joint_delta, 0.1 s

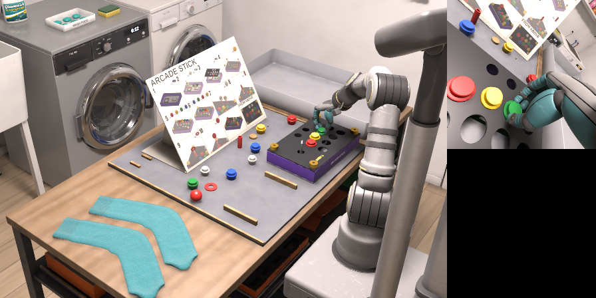R joints 70 21 15 101 34 37 -68, 383 -355 77, 0 1 -100, 97 -23 0, 18, tips 12 23 105, 18 55 105, 3 54 105. Torso joints 500. Base. Camera -305 1063 1023, 50 -66 -55, -79 -61 1

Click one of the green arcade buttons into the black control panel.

R499499499498499502503501t500499500i500502500m500502500 B500500500
